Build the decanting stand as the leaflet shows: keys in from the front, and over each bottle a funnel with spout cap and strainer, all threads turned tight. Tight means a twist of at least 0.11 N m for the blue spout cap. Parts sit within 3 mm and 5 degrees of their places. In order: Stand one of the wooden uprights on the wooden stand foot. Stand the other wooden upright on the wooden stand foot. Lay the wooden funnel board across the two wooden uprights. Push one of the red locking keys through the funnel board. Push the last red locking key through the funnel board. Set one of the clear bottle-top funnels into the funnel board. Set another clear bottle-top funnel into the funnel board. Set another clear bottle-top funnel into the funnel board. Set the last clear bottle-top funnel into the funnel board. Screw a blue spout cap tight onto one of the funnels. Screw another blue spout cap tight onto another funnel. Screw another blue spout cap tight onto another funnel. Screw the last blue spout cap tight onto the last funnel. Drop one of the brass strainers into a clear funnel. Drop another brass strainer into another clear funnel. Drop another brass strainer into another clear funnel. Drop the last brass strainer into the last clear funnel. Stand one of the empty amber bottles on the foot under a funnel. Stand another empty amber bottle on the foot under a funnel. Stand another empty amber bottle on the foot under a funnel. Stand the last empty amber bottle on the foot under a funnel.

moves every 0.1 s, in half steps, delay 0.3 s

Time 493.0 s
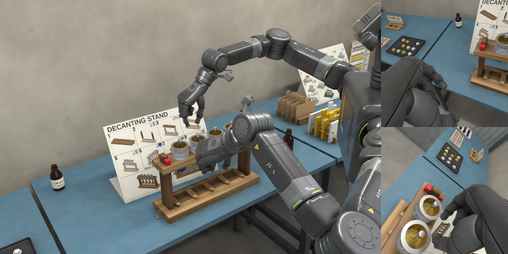C527 R495644547497600499417497444013t515527624i515567626m506543574r490540566l479539559e577597611 L510639469509590542598500480026t515482624i515425626m506457574r490459566l478461559e568630384

B499505491
B498511482
B496517472
B495522463
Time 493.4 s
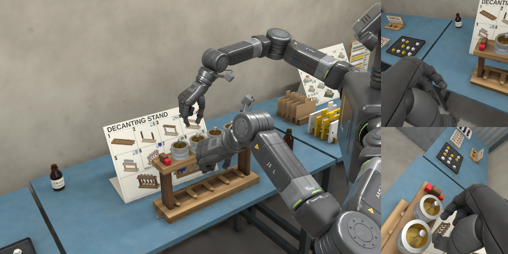C527 R496644547497600499417497444013t515527624i515567626m506543574r490540566l479539559e577597611 L510639470509590542598500480026t515482624i515425626m506457574r490459566l478461559e568630384

B494528453
B494532445
B494537438
B493540431
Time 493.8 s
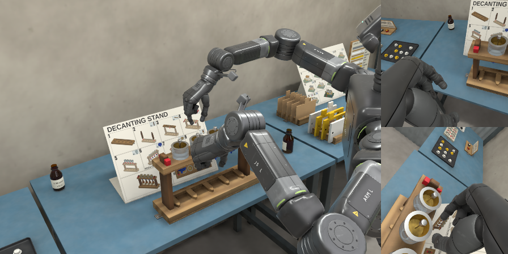C527 R500644551497600499412497452013t515527624i515567626m506543574r490540566l479539559e585597608 L507639473512591541596500471026t515482624i515425626m506457574r490459566l478461559e559630382

B493543426
B493546422
B493548419
B492550416
